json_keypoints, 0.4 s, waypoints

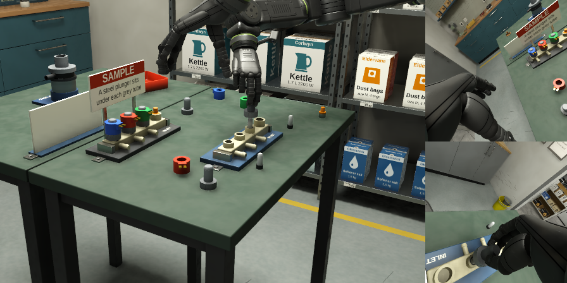R 487 -7 112, 0 0 -100, -38 93 0, 11, tips 12 28 104, 21 51 105, 5 51 105, -8 35 47, -18 35 43. L 506 333 260, 0 0 -100, -100 0 0, 81, tips 13 10 103, 18 -89 104, 3 -90 105, -11 -90 102, -24 -88 86. Base. Camera 261 1067 447, 26 -89 -37, -96 -29 2
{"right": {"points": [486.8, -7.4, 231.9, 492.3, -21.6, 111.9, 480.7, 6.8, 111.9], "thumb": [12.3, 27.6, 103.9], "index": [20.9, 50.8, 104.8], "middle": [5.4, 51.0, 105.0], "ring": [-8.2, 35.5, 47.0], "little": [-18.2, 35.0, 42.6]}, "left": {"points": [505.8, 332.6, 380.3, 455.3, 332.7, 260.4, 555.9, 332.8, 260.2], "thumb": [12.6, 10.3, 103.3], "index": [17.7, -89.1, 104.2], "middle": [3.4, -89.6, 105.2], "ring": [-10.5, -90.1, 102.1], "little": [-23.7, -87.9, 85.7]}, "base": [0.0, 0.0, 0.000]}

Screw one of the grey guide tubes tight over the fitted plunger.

{"right": {"points": [486.5, -10.5, 228.3, 491.1, -17.2, 108.2, 483.5, 1.3, 108.6], "thumb": [14.8, 47.8, 95.8], "index": [18.6, 40.5, 100.9], "middle": [4.6, 41.6, 100.7], "ring": [-8.3, 35.6, 46.7], "little": [-17.9, 35.0, 42.6]}, "left": {"points": [505.8, 332.8, 380.2, 455.3, 332.9, 260.3, 555.9, 332.9, 260.1]}}
